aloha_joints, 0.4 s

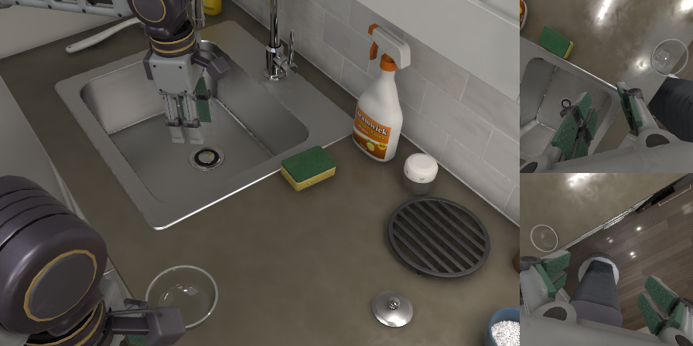R joints 136 11 -105 76 -46 97 -119, 506 41 1227, 0 0 -100, 0 -100 0, 112. L joints 15 117 -2 104 118 -92 11, 447 523 1132, 8 0 -100, 0 -100 0, 44. Torso joints 268. Camera 685 -127 1737, -13 67 -73, 98 19 0
[0.254, 2.049, -0.037, 1.809, 2.061, -1.600, 0.194, 0.39, 2.370, 0.198, -1.839, 1.323, -0.799, 1.695, -2.076, 1.00, 0.268]

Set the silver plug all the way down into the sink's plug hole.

[-0.064, 2.064, 0.190, 1.761, 2.032, -1.401, 0.269, 0.39, 2.370, 0.200, -1.839, 1.325, -0.798, 1.695, -2.075, 1.00, 0.268]
